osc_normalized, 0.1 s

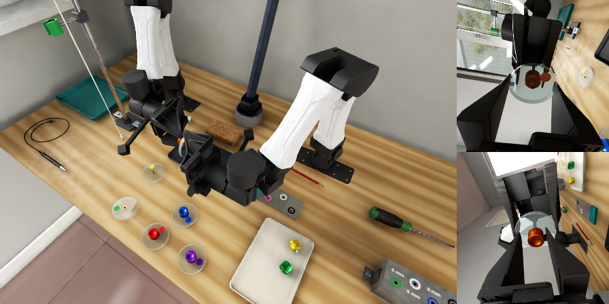R 346 -6 191, 0 100 1, -5 1 -100, 40. L 338 19 188, 1 -100 -1, 0 1 -100, 69. Camera 618 312 634, -53 -35 -77, -54 84 -1

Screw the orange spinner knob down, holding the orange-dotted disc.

[-0.002, 0.001, 0.006, -0.001, -0.106, -0.002, 0.45, 0.002, 0.001, 0.013, -0.002, 0.109, -0.001, -0.56]
